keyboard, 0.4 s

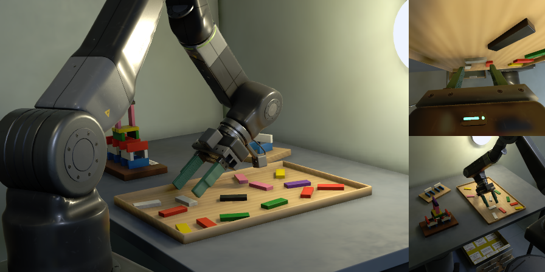R -48 356 1241, -66 61 -43, 55 0 -84, 60. Camera 1194, -1 20 98, 100 5 0

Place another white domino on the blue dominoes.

> f12 w1 x1
